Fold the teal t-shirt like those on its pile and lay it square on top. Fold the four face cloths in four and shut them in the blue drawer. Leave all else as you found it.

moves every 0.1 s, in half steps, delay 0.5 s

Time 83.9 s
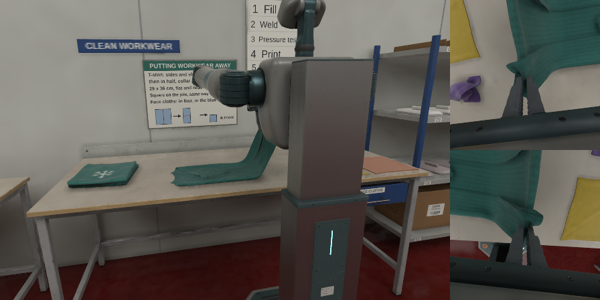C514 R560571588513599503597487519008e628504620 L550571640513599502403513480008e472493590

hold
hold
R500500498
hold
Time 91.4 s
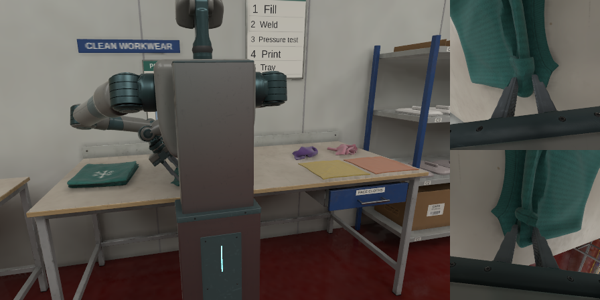C514 R447613565552585510583447516045e485525587 L436613616552585510417553484046e349533546

L502498498
hold
hold
hold
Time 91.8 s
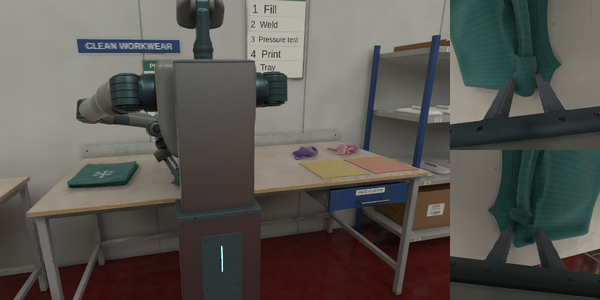C514 R448612565543590509588456517045e492523591 L437612617544589508412545483046e352529551

hold
R504498501 L504496499
hold
hold
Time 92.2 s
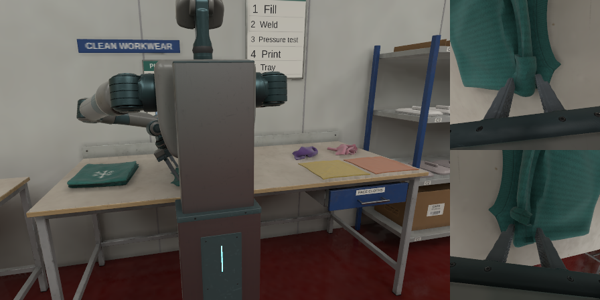C514 R448612565543590509588456517045e492523592 L437612617544590508412544483046e352529551

hold
hold
R502500498499500504500 L500500498499500506500
R502504498498500510500 L500504498497500512500
R500508498496502518500 L500508498498500518500
